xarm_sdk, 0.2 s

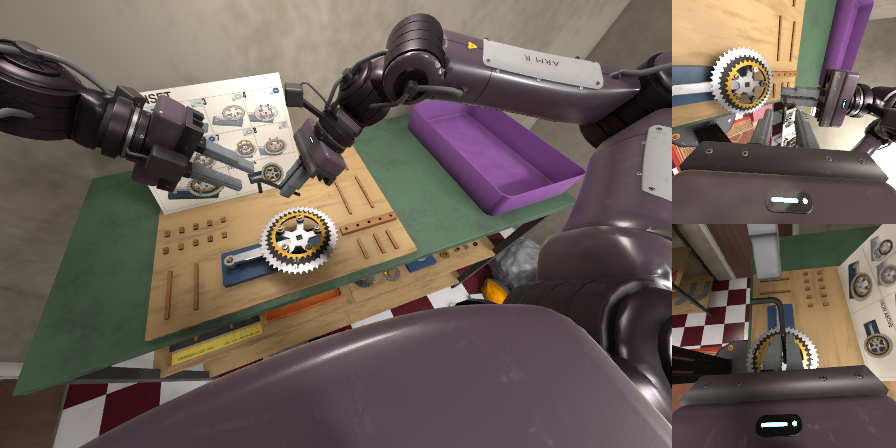R 435 -33 1075, 0 71 -71, 100 0 0, 6. L 428 35 1135, -1 -70 -71, 0 -71 70, 30. Base. Camera 123 -24 1389, 53 -19 -83, -33 -94 0
right.set_servo_cartesian([435.0, -33.1, 1074.6, -180.0, -45.0, 90.1])
right.set_gripper_position(44)
left.set_servo_cartesian([428.2, 34.7, 1134.8, 135.2, 0.4, -0.2])
left.set_gripper_position(233)
base.move(0.0, 0.0, 0.0)

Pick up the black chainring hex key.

right.set_servo_cartesian([434.8, -32.8, 1074.7, -180.0, -45.0, 90.1])
right.set_gripper_position(0)
left.set_servo_cartesian([428.1, 22.7, 1123.8, 135.2, 0.4, -0.2])
